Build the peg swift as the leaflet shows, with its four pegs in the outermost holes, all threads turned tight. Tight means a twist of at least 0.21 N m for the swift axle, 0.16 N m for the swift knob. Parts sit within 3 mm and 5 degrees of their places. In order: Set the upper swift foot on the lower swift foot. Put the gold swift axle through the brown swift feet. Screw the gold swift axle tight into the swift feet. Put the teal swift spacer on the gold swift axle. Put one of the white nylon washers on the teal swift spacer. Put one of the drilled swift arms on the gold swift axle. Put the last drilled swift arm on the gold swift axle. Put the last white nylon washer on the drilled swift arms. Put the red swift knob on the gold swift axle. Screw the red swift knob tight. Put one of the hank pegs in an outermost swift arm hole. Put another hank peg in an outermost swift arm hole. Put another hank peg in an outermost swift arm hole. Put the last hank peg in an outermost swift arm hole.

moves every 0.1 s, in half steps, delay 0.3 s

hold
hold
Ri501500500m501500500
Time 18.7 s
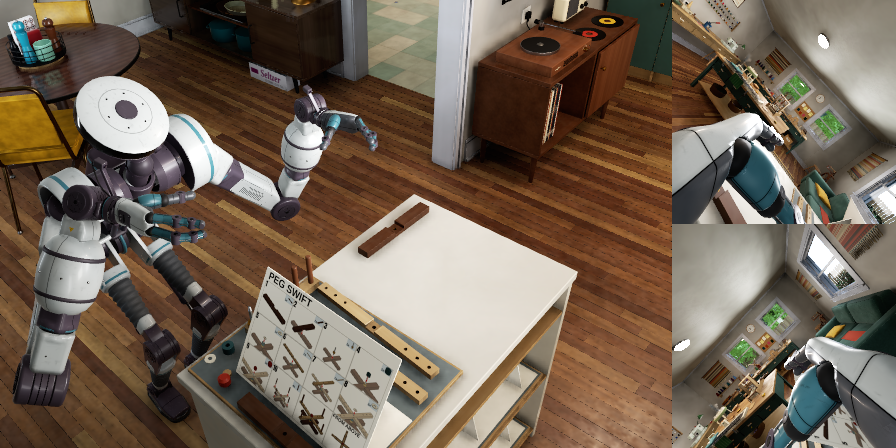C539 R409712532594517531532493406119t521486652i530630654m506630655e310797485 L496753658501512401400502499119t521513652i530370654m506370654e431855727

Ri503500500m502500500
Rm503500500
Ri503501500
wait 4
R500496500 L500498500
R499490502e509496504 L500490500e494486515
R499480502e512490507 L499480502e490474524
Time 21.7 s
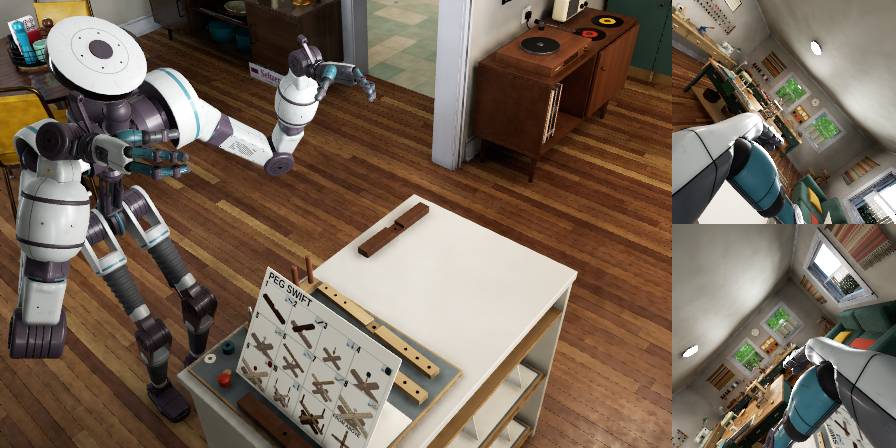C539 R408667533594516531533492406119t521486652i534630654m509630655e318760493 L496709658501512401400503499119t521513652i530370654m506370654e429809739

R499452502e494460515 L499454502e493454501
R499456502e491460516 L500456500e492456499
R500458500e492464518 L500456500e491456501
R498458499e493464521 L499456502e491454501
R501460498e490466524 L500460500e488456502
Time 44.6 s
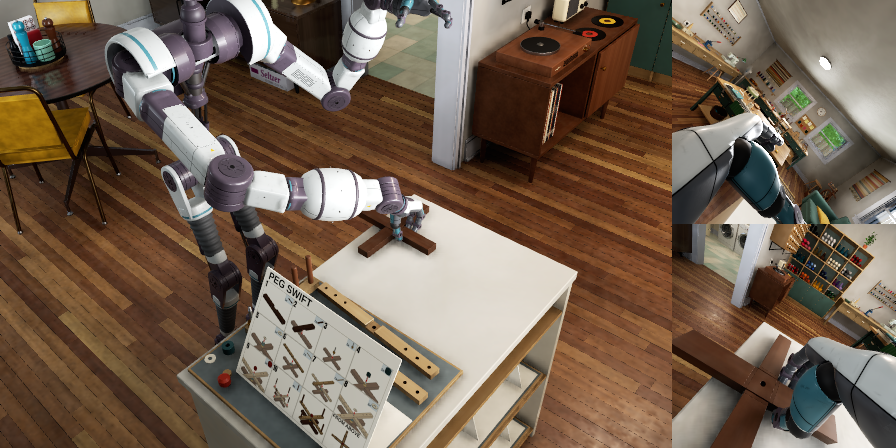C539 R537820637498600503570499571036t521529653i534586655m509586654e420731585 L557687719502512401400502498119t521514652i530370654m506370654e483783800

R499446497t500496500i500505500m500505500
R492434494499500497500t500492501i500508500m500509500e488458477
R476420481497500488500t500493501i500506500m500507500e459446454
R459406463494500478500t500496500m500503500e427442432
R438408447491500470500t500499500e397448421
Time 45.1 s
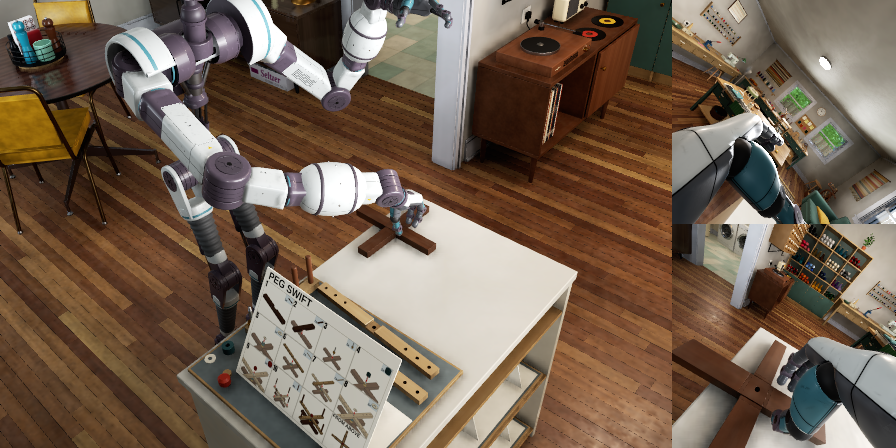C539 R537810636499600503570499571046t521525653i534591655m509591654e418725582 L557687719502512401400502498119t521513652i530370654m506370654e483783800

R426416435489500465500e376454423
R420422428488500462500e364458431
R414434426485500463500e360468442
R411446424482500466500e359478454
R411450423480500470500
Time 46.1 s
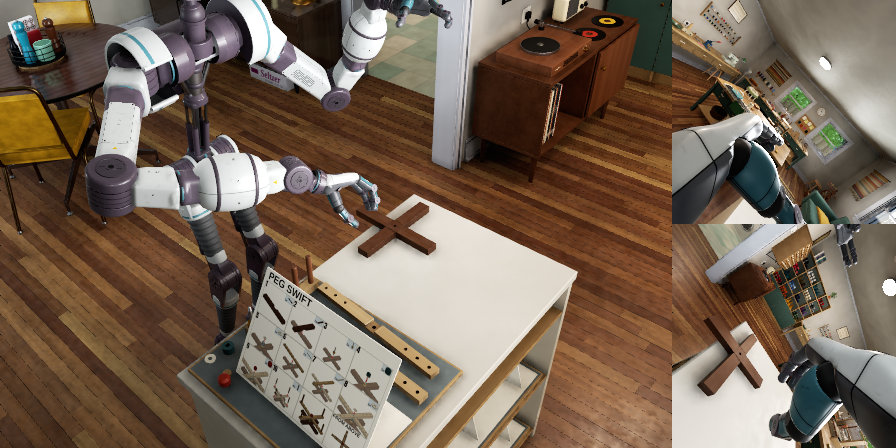C539 R501773602550583477565481573053t521521653i534594655m509594654e359707555 L557687719502512401400502498119t521513652i530370654m506370654e483784800

R409474417493520495500
R409478417498522499500e392480519
R407486417502524501500e396478525
R406490416503526499500e397486532
R405494418504530495500e399490537
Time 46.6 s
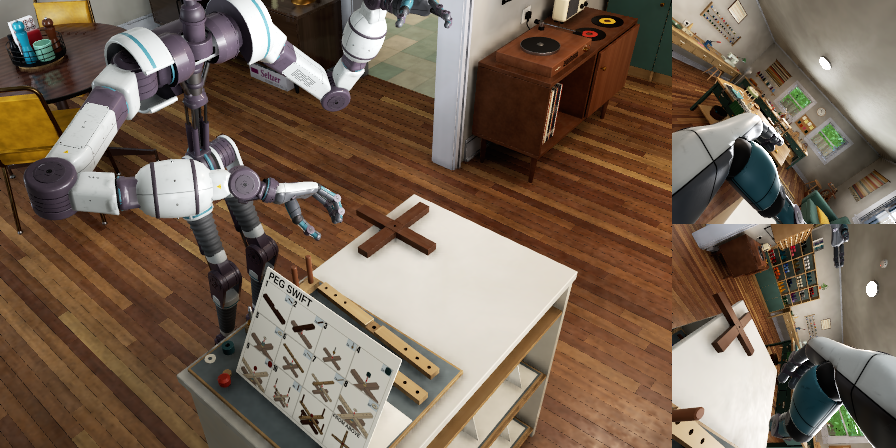C539 R474764577554574459575480563053t521521653i534594655m509594654e317708558 L557687719502512401400502498119t521514652i530370654m506370654e483784800

R403508421507532494500
R407514427508534492500
R418522437509534493500
R431530448511534494500
R440542457524534500500
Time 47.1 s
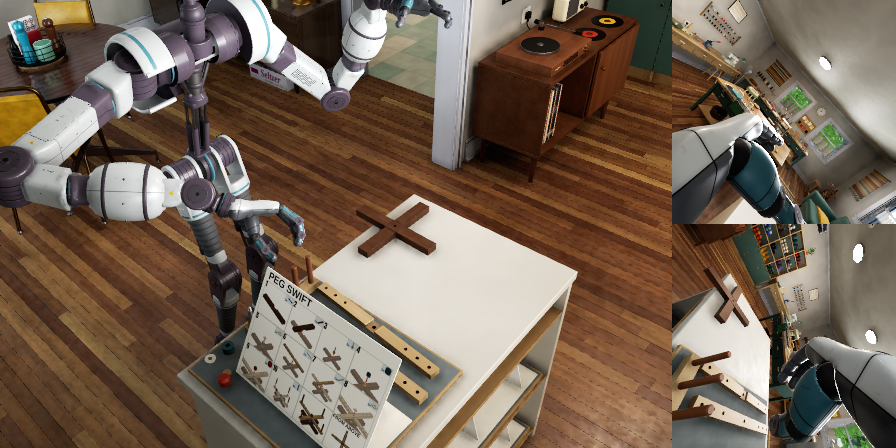C539 R451764557545574451587475542053t521521653i534594655m509594654e296705566 L557687719502512401400502498119t521514652i530370654m506370654e483783800

R449554463540534508500
R463560469547532516500
R474568476550530521500
R483580484551528524500
R491586490548524525500
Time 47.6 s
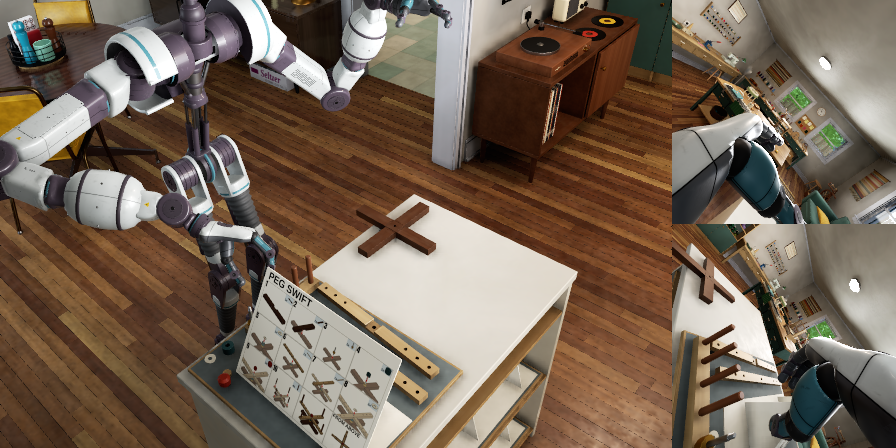C539 R432777544526588461596472502053t521521653i534594655m509594654e284705572 L557687720502512401400502498119t521514652i530370654m506370654e483783800

R498582495539516521500e550518476
R499572497528510516500
R499550497517504512500
R500536500510502507500
R500518500
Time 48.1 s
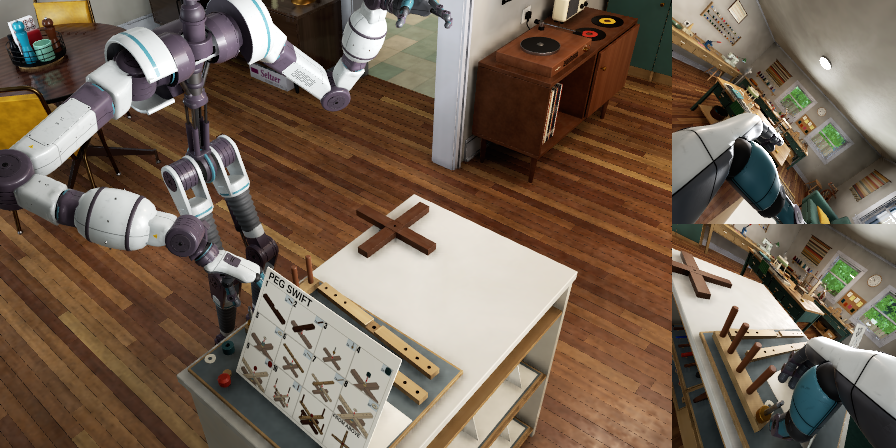C539 R429798543503600496597496478053t521521653i534594655m509594654e294709567 L557687719502512401400502498119t521513652i530370654m506370654e483783800

hold
hold
hold
R496512498t500503500i500498500m500498500
R494524498499498502500t500505500i500495500m500495500
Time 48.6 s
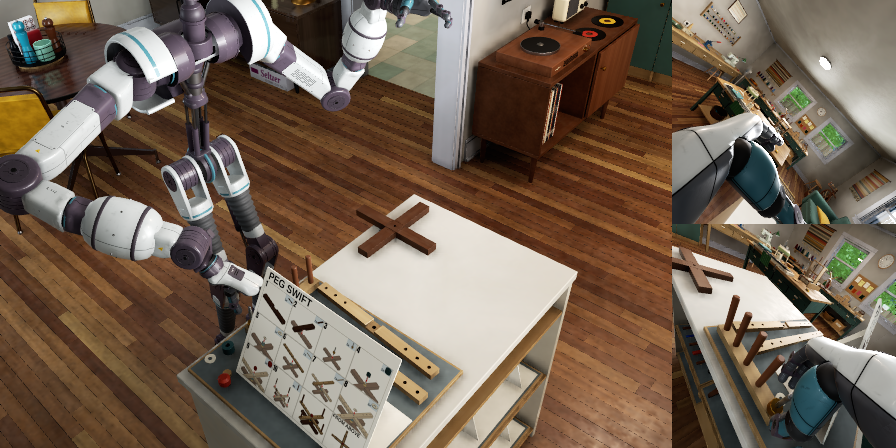C539 R429803543500600500597500477053t521521653i534594655m509594654e297711566 L557687719502512401400502498119t521514652i530370654m506370654e483783800

R494528498t501509499i499495499m500496499
R499526497t500501500i500499500m500499500
R498526499t500502500i500499500m500499500
R500524500t501512498i500493499m500494499
R500514500t499500500i500499500m500499500
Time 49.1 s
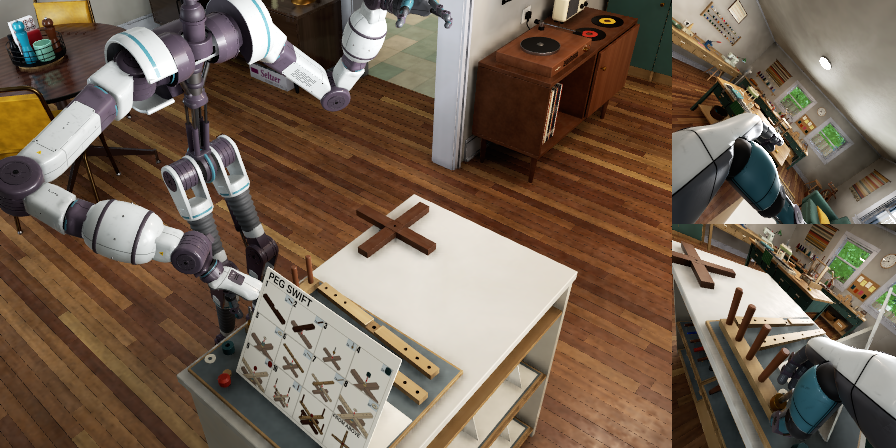C539 R428808543500600500598500478042t522527653i533589654m509590654e298712566 L557687719502512401400502498119t521514652i530370654m506370654e483783800

Rt500498500
hold
hold
Rt500501500i500499500m500499500
Rt500504500i500495500m500496500
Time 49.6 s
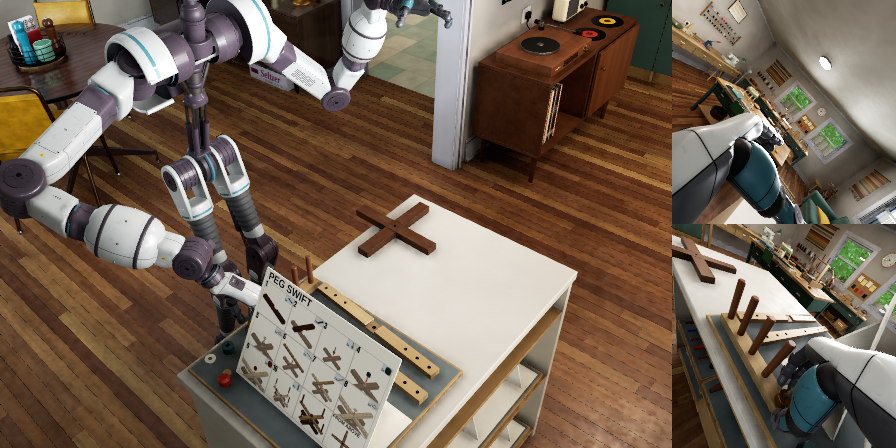C539 R428812543500600500598500478041t521528653i534589654m509589654e299714565 L557687719502512401400502498119t521514652i530370654m506370654e483783800

hold
Rt500504500i500495500m500496500
Rt500503500i500495500m500496500
Rt500503500i500495500m500496500
Rt500503500i500495500m500496500
Rt500504500i500495500m500496500
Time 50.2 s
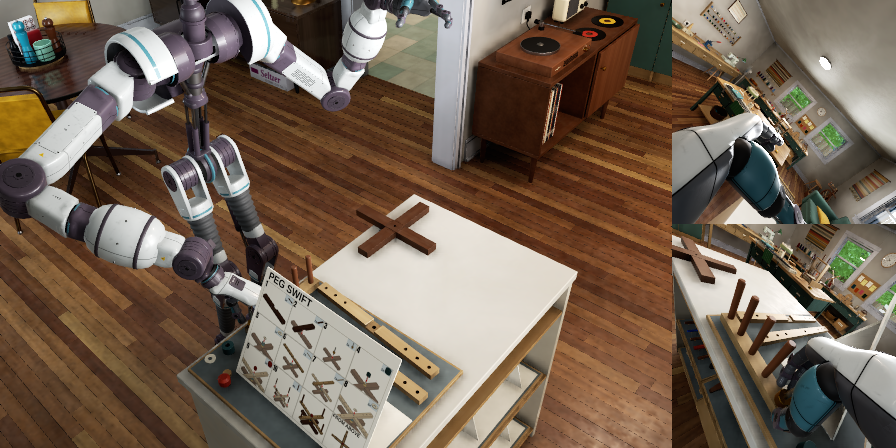C539 R428812543500600500598500478033t522531653i534584655m509586654e299714565 L557687719502512401400502498119t521514652i530370654m506370654e483783800

Ri500495500m500501500
Rt499504500i500495500
Rt499504500i500499500
Rt500504499i499497499m500498499
Rt502512497i499493498m500493498
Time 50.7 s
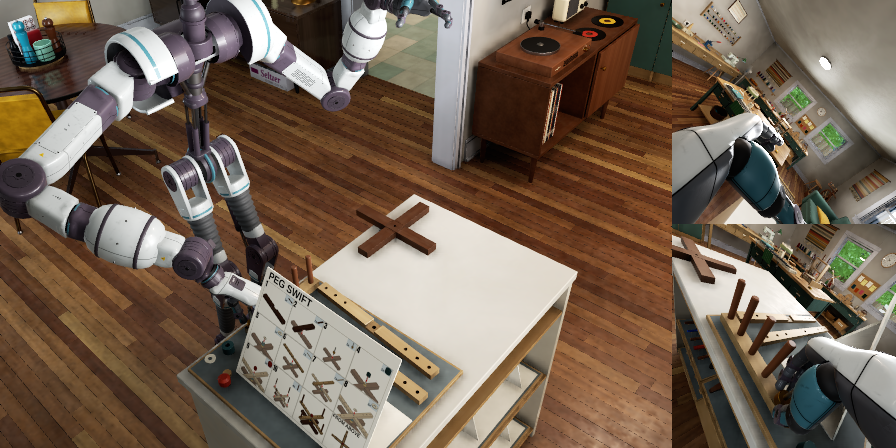C539 R428812543500600500598500478023t522536653i534576655m509581654e299714565 L557687719502512401400502498119t521513652i530370654m506370654e483783800

Rt502515496i498491497m500491498
R500498500t502516495i498490497m500492498
R500484500t502519494i498490496m500491497
R500468500t503522492i498488496m499490496
R500448500497500497500
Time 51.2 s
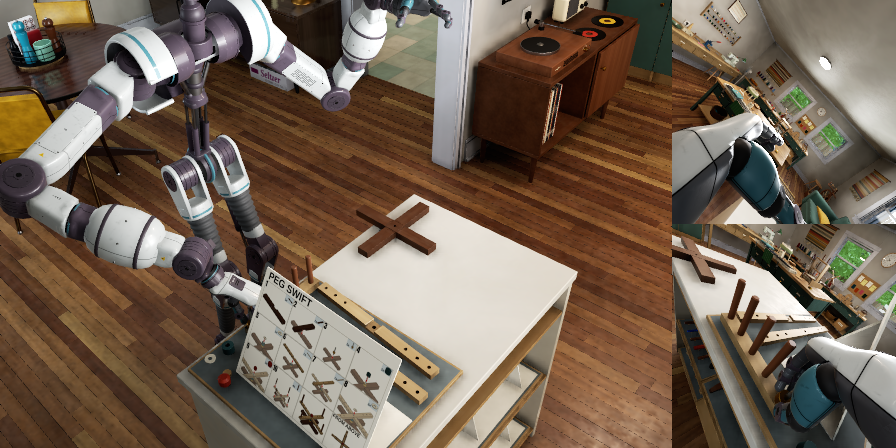C539 R428812543500600500598500478018t521539653i534574655m509580654e299714565 L557687719502512401400502498119t521514652i530370654m506370654e483783800

R497434501493500495500t502522492i498489496m499488495
R489418504481496489500t502525491i498487495m500486494
R484404511468490484500t503528490i498485495m500484494
R480406515461476483500t503531487i497484494m500482492
R483416519459464484500i497486495m499482493
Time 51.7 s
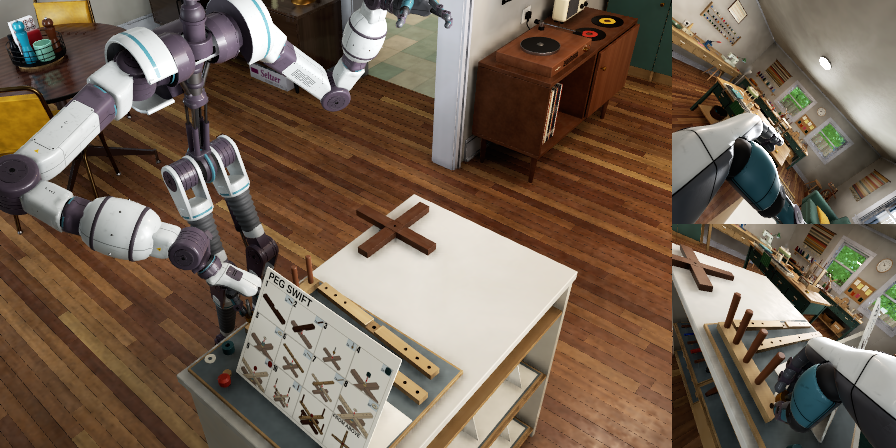C539 R428800543502600496598497478015t522541652i533572654m508580654e292709568 L557687719502512401400502498119t521514652i530370654m506370654e483783800

R489428521456458490500t503532487i497486495m499481492
R494436524457456494500
R503444529457456499500
R507450534457456503500
R516454539460454507500
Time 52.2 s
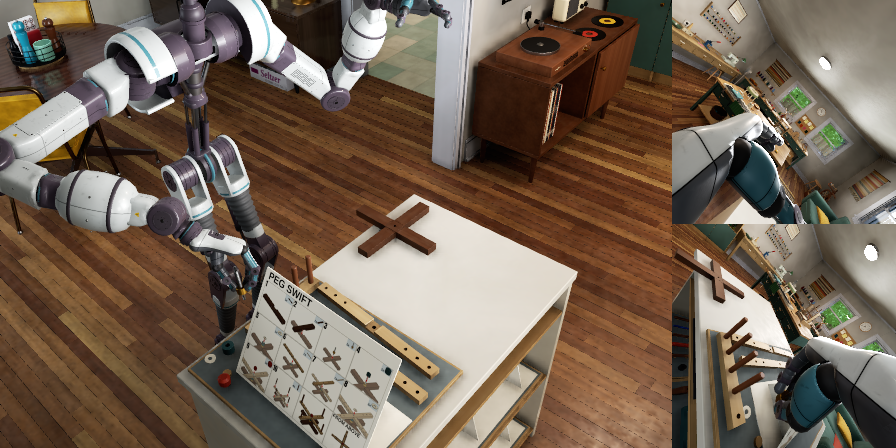C539 R424776546522590463598481511013t522542652i534570654m508581654e278701576 L557687720502512401400502498119t521514652i530370654m506370654e483783800

R523460543462452512500
R535466550467452516500
R544470554473450521500
R554476562478450525500e568510458
R565482567480448526500e588510448
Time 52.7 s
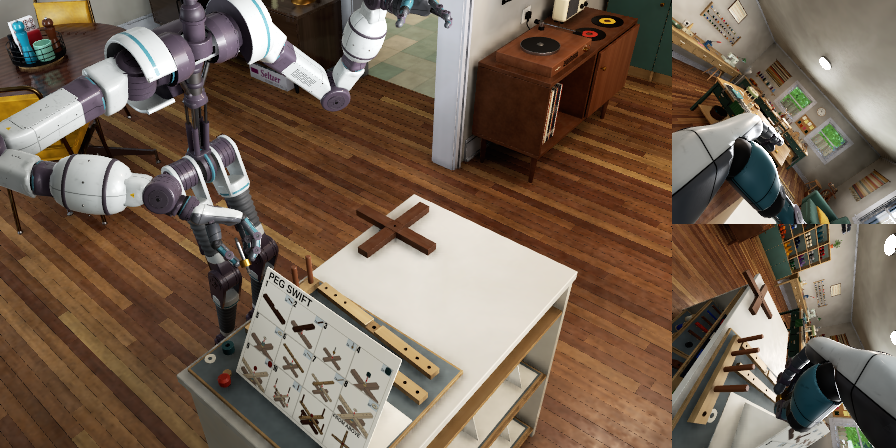C539 R428763555538573444583499556013t522542652i534569654m508581654e278700575 L557687720502512401400502498119t521513652i530370654m506370654e483783800

R575488574480448526500
R581498579481448524500
R586506583482448521500i497488495m500480491
R592512585485450520500e645512456
R593516582489454521500e657508463
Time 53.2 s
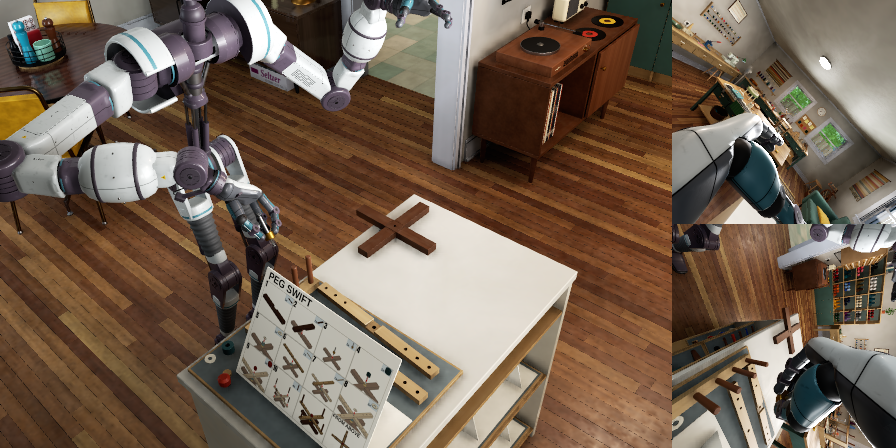C539 R445758573549571450545528585013t522542652i534569654m508581654e302703563 L557687719502512401400502498119t521514652i530370654m506370654e483783800

R596518581492456523500e666506474
R596528581495458526500e672508485
R597526579498460525500e675506499
R595532578502462527500e673508514
R594534575502464527500e673510529
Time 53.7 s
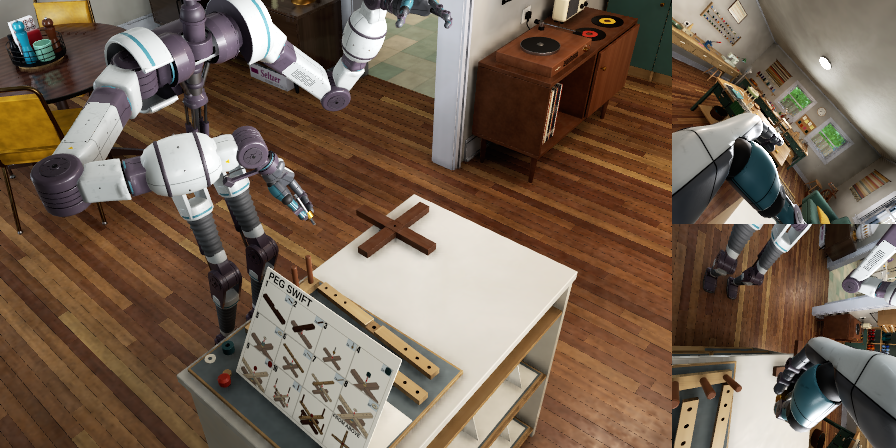C539 R469763596555576466498543590013t522542652i534569654m509581654e344706554 L557687719502512401400502498119t521513652i530370654m506370654e483783800

R595538573501466529500e672510541
R595544573503468529500e670514556
R595548572503470529500e663518570
R594550569503474529500e657520585
R593556568505478528500e650526597
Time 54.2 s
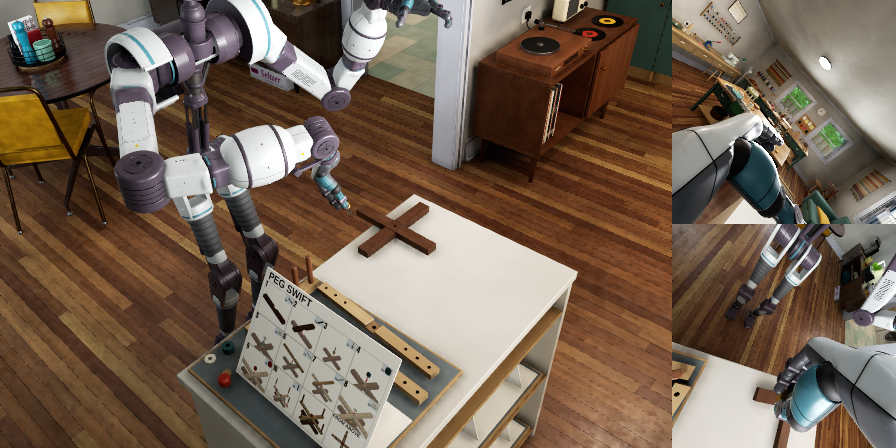C539 R492772614544588482460537584013t522542652i534569654m509581654e382708560 L557687719502512401400502498119t521514652i530370654m506370654e483783800

R589562567507484529500e640532610
R581566559505492528500m499479490e626536617
R574568551504498526500e610538624
R557568540503502523500e586538613
R541562526501502518500e565532598
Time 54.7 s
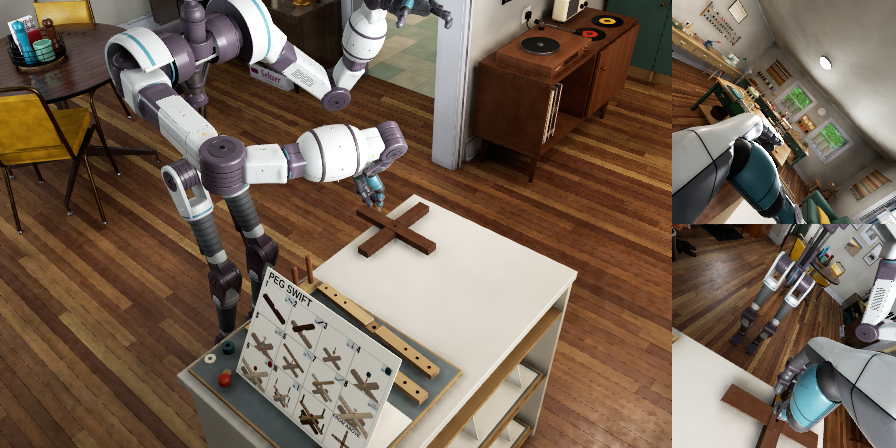C539 R516787634520598496433516573013t522542652i534569654m509581654e424715584 L557687719502513401400502498119t521514652i530370654m506370654e483783800

R522550514498502510500e539526567
R509538504e516518538
R502522496498500499500e503508512
Re499502502
hold
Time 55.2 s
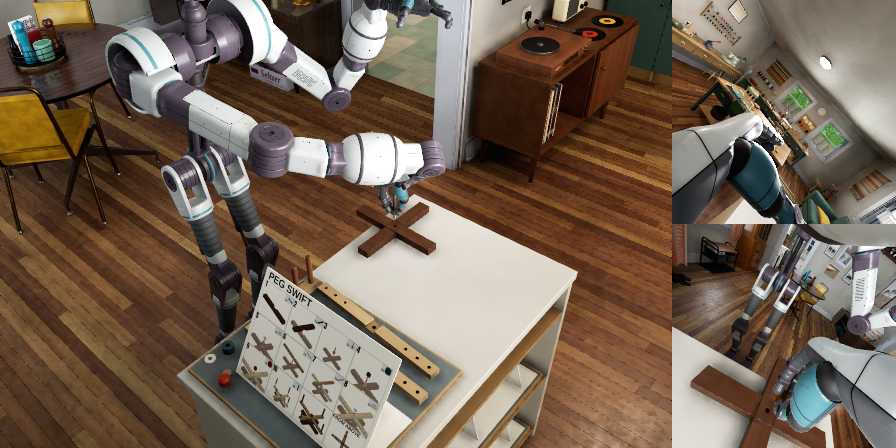C539 R530804644499600501431499572013t522542652i534569654m508581654e446725614 L557687720502512401400502498119t521513652i530370654m506370654e483783800

hold
hold
hold
hold
R497502497
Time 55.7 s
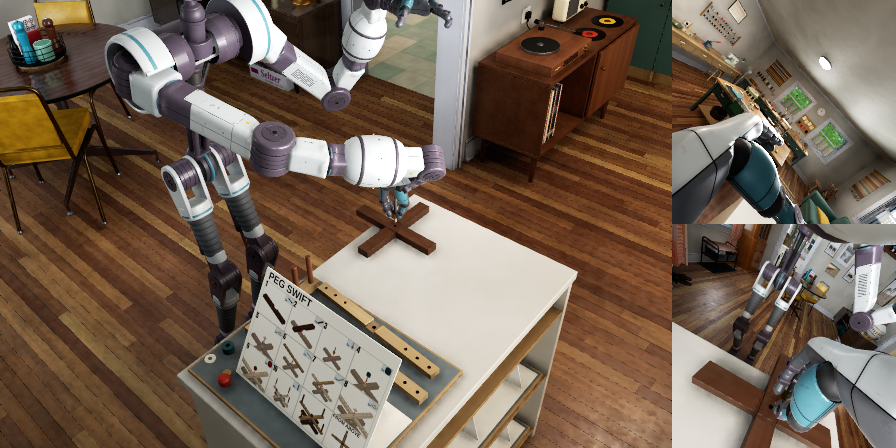C539 R530806644500600500431500572013t522542652i534569654m508581654e446726614 L557687719502512401400502498119t521514652i530370654m506370654e483783800

R494506493
R494508493
R496508494
R497508497
R499510497
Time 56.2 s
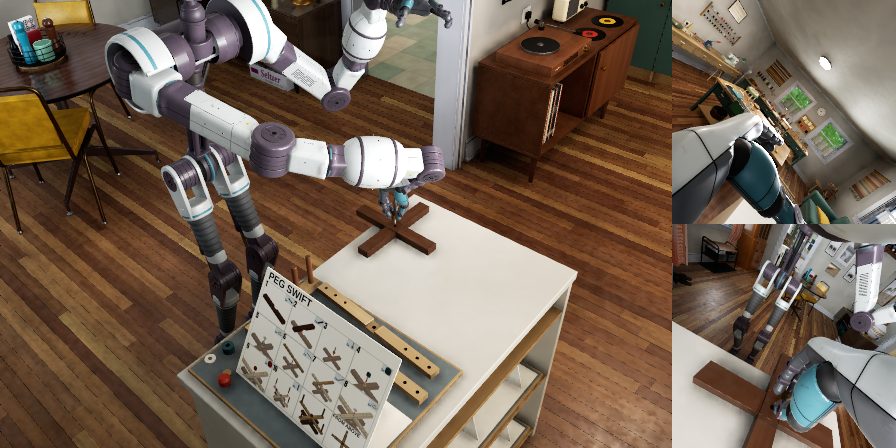C539 R529807643500600500431500572013t522542652i534569654m508581654e446726613 L557687719502512401400502498119t521514652i530370654m506370654e483783800

R500510500
R500510500
R500500500
hold
hold
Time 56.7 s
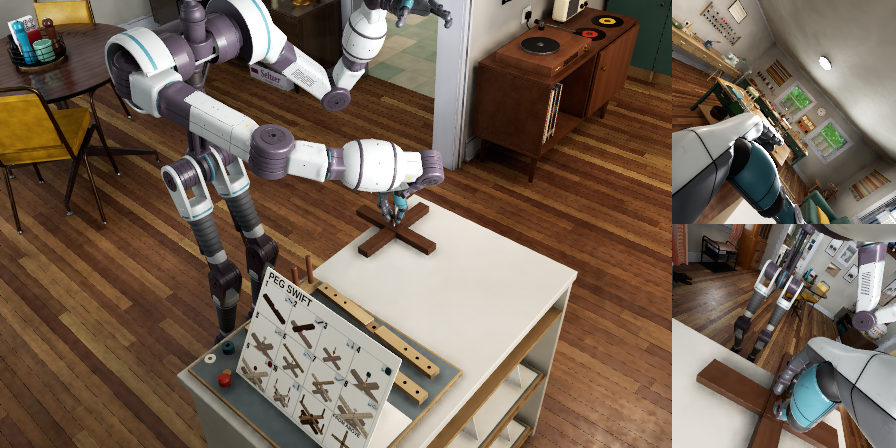C539 R528809642500600500431500572013t522542652i534569654m508581654e445727614 L557687719502512401400502498119t521514652i530370654m506370654e483783800

hold
Rt504531488i497489496m500478490
hold
hold
R500506500
R500510500
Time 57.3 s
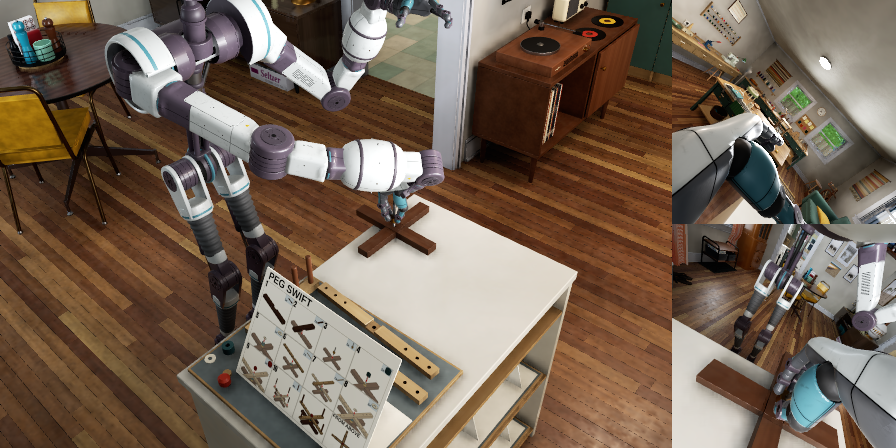C539 R528809642500600500431500572013t522542652i534569654m509581654e445728614 L557687719502512401400502498119t521513652i530370654m506370654e483783800

R500500500
hold
hold
hold
hold
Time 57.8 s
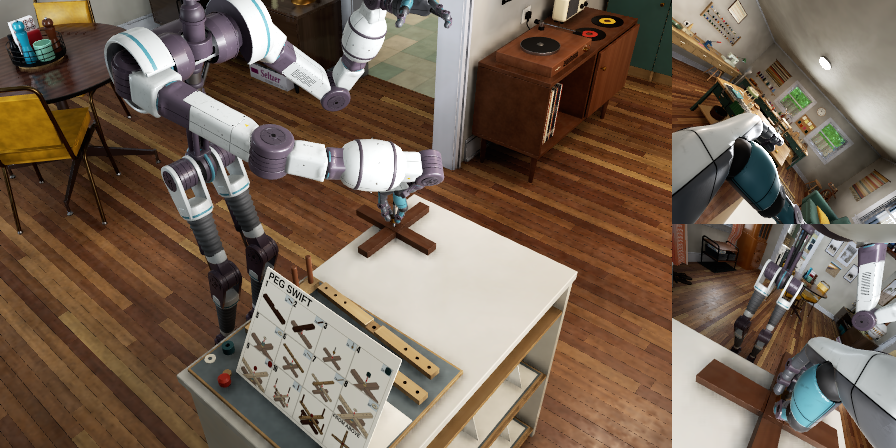C539 R528809643500600500431500572013t522541652i534569654m509580654e445728614 L557687719502512401400502498119t521514652i530370654m506370654e483783800

hold
hold
hold
R500502500
hold
